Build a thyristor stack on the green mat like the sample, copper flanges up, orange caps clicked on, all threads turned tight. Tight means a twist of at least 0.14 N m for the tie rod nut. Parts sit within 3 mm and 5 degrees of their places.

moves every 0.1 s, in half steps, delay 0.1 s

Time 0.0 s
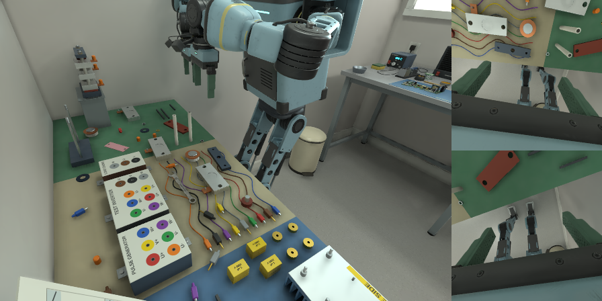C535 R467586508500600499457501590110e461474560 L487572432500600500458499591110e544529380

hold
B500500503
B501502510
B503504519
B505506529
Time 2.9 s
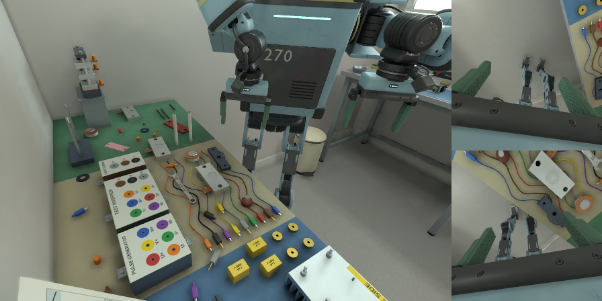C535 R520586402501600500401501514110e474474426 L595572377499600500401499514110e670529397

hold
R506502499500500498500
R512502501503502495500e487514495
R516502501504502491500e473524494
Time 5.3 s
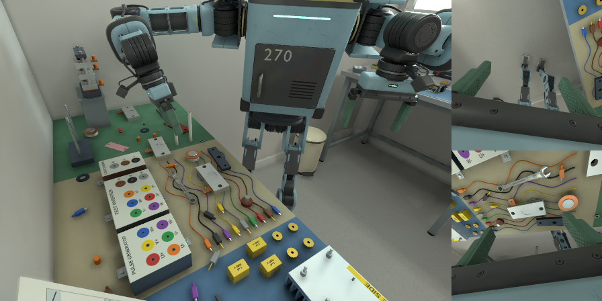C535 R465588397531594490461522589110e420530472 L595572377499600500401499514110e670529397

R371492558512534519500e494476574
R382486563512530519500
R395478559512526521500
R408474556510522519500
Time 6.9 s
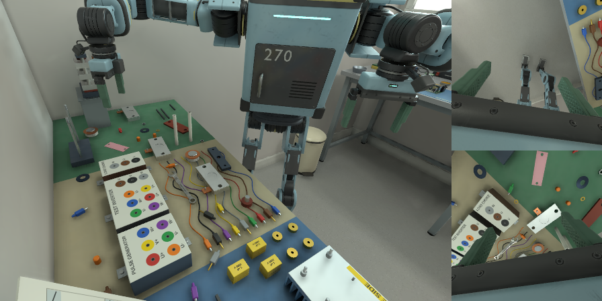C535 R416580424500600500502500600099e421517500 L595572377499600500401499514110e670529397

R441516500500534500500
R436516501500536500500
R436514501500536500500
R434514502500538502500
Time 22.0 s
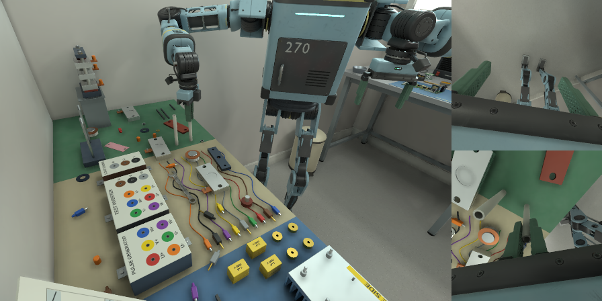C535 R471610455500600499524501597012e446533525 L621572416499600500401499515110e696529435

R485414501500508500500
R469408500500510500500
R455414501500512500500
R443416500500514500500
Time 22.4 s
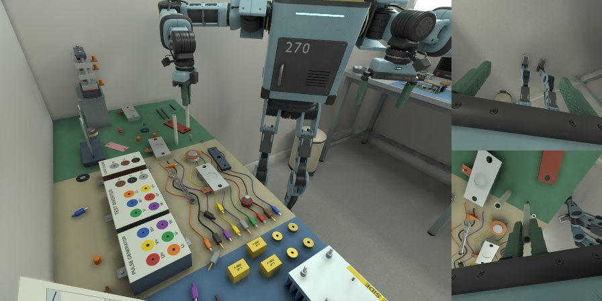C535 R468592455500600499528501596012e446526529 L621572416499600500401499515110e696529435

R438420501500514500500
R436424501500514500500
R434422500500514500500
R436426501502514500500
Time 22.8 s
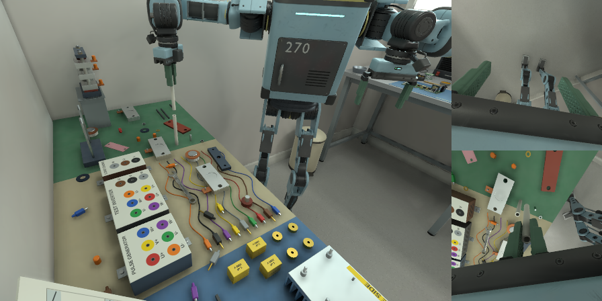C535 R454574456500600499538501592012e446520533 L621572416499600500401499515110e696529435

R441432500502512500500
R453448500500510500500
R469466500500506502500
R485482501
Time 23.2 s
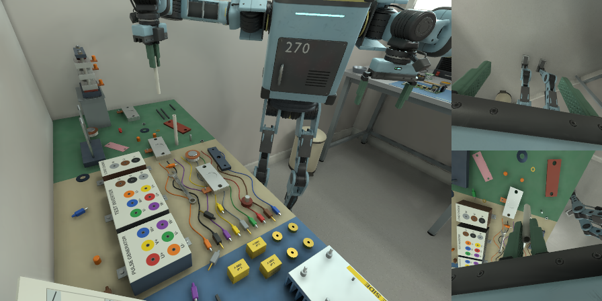C535 R442560456501600499547500588012e446520532 L621572416499600500401499515110e696529435

hold
hold
hold
B502498500
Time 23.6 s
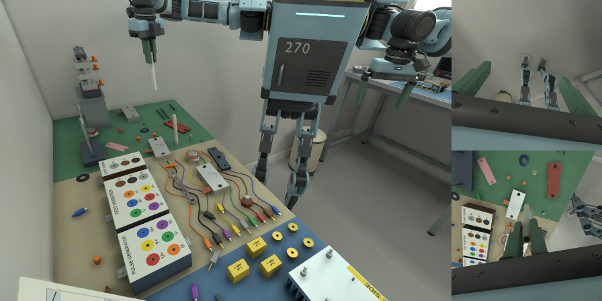C535 R440557456500600499547501588012e446521531 L621572416499600500401499515110e696529435

B506493500
B512485500
B518478499
B523473499
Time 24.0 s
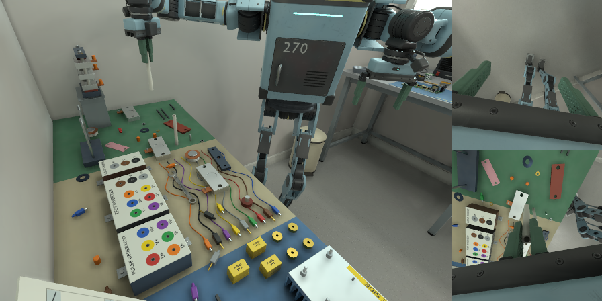C535 R436557453499600499547501588012e442521529 L617572413499600500401499515110e693529433

R495504497 B526469499
B526468500
B525469500
B522473499
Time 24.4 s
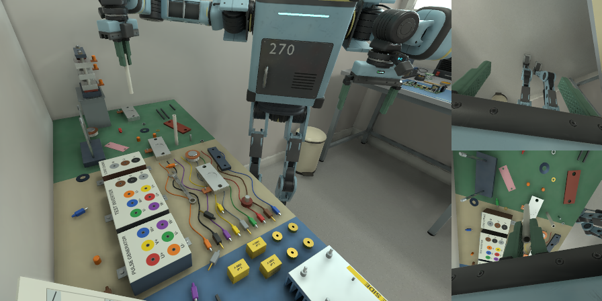C535 R420558444500600499548501588012e428521521 L601572403499600500401499515110e678529423

B518478499
B513485500
B507493500
hold
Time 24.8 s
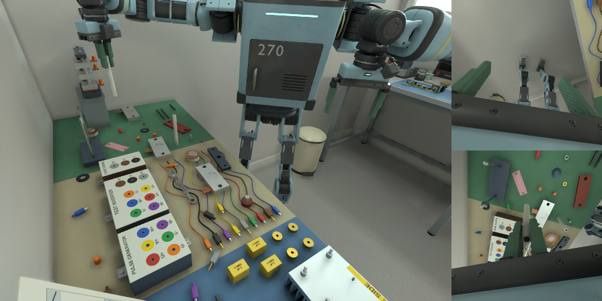C535 R410558438500600499548501588012e417521514 L591572397500600500401500515110e667529417

hold
hold
hold
hold
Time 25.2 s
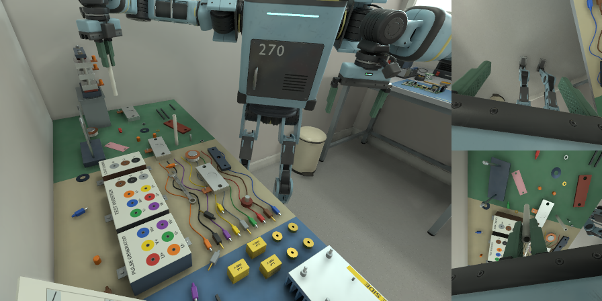C535 R411557439499600499548501588012e417521514 L592572398499600500401499515110e667529416

hold
hold
R498500502
R478504499500506500500
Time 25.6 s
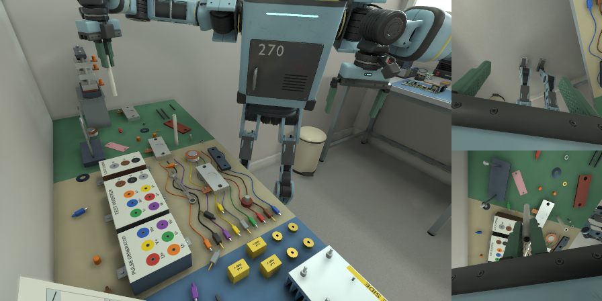C535 R411558439500600499548501588012e417521514 L592572398499600500401499515110e667529416

R453510498500512500500
R429516497500516500500
R409518497500522500500
R402518498500524502500
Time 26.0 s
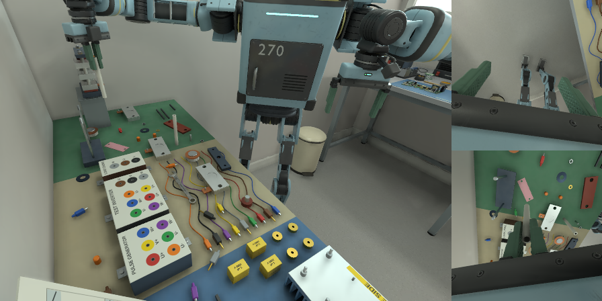C535 R398560438500600499556501583012e417522512 L592572398499600500401499515110e667529416

R408518499500522502500
R431514499500516502500
R453510500500512502500
R476504499
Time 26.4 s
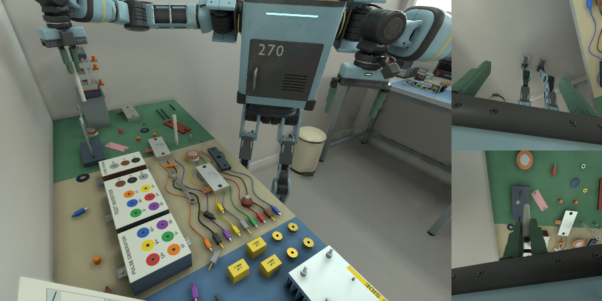C535 R381564438500600499568501573012e416528505 L591572398499600500401499515110e667529416

hold
hold
hold
R495502495
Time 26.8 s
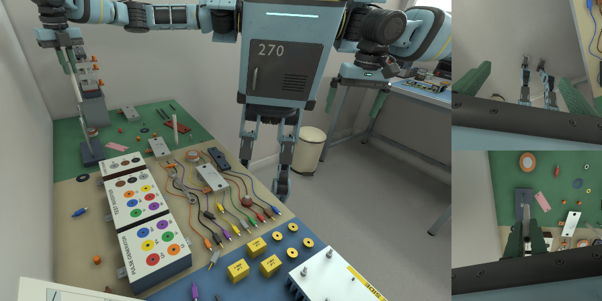C535 R379564438499600499569501572012e417529503 L592572398499600500401499515110e667529416

R490506490502500500500
R490508490
R492506490
R495504495
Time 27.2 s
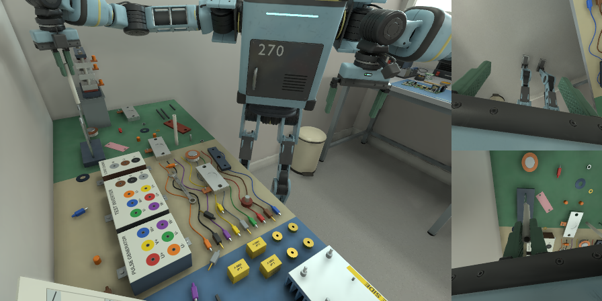C535 R377565436499600500569501572012e417531500 L592572398499600500401499515110e667529416

hold
R500506500
R500512500
R500514500
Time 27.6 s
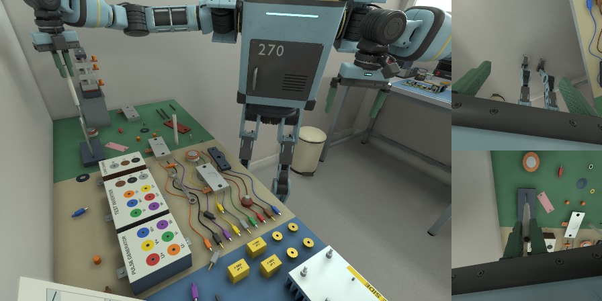C535 R377566436499600500569501572012e417531499 L592572398499600500401499515110e667529416

R500512500
R500508502
hold
hold
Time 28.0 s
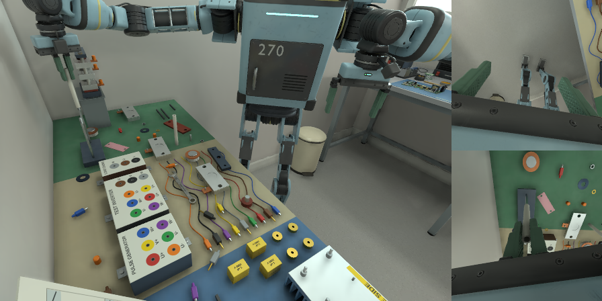C535 R377569436499600500569501572012e417532500 L592572398499600500401499515110e667529416

hold
R500516498
R500534498
R500554500
R500566500
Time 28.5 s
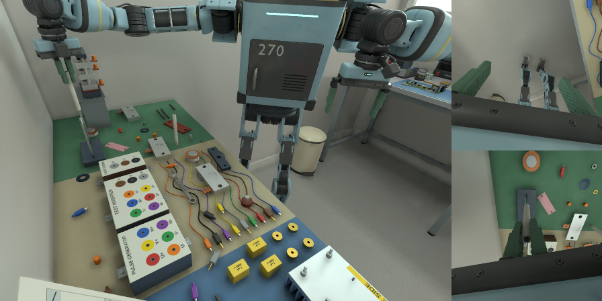C535 R377572436499600500569501572012e417532500 L592572398499600500401499515110e667529416

R500572500
R500572500
R500572500
R500574500
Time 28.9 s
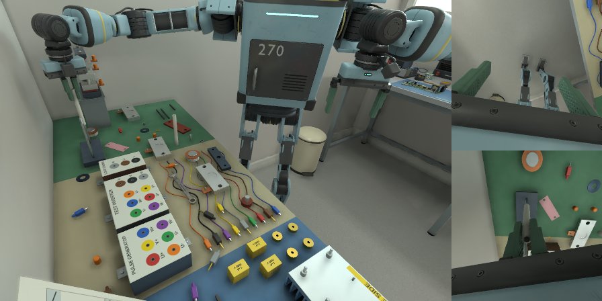C535 R377587436499600500569501572012e417535502 L592572398499600500401499515110e667529416

R500570500
R500560500
R500542500
R500524500
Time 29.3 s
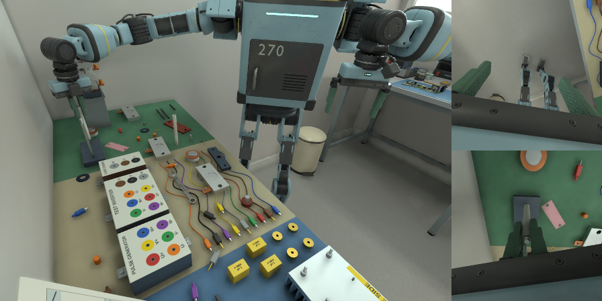C535 R377603435499600500569501572012e418540501 L592572398499600500401499515110e667529416

R500508500
R500502500
hold
hold
R500502500500500500512
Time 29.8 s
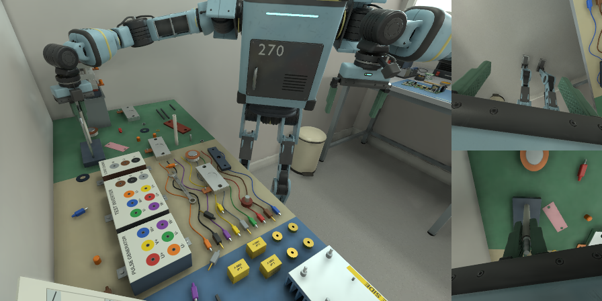C535 R377606435499600500569501572012e418541500 L592572398499600500401499515110e667529416

hold
hold
hold
hold
hold
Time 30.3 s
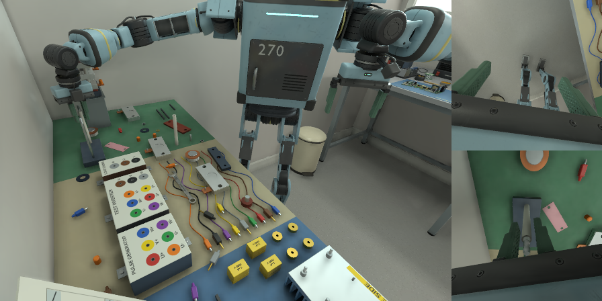C535 R377606435499600500569501572024e418541500 L592572398499600500401499515110e667529416

hold
R500474500
R500446500
R500420500500494500500
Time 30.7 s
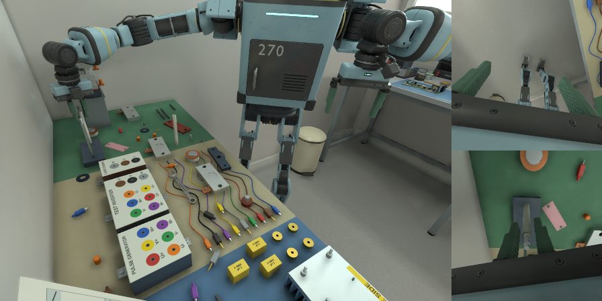C535 R377602435499600500569501572024e418541501 L591572398499600500401499515110e667529416

R502404500500488500506
R510396502500482500500
R522408505500480498500
R541430507500480498500
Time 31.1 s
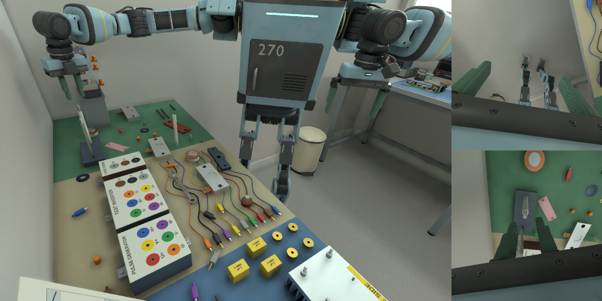C535 R378581436499600499561501579030e417534503 L592572398499600500401499515110e667529416

R561458509500482500500
R581490511500480500500
R596516512500478500500
R603530516500476498500
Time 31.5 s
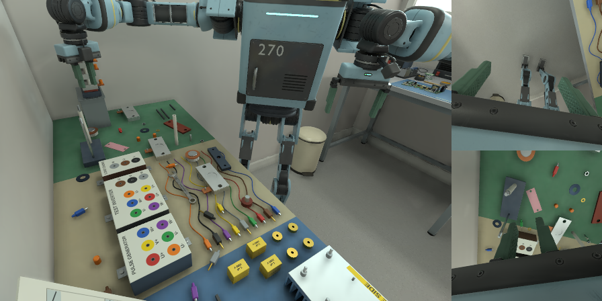C535 R393574438499600499548501588030e416525511 L592572398499600500401499515110e666529416

R603536516500476498500e504468529 Le500500500
R605538514500476498500
R603538514500476498500
R603538516500476498500
